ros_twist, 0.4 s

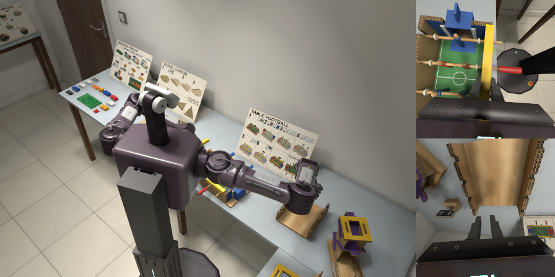R 381 -603 152, 27 -33 -90, 40 89 -21, 20. L 373 -55 93, -19 -38 -91, -90 44 0, 20. Base. Camera -709 -481 1446, 69 26 -68, 33 -94 -2

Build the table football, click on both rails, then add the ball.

right_twist: {linear: {x: -0.001, y: 0.000, z: 0.001}, angular: {x: 0.00, y: 0.00, z: 0.00}}
right_gripper: {position: 0.020}
left_twist: {linear: {x: -0.003, y: -0.003, z: -0.022}, angular: {x: 0.00, y: 0.00, z: 0.00}}
left_gripper: {position: 0.000}
cmd_vel: {linear: {x: 0.000, y: 0.000}, angular: {z: 0.000}}
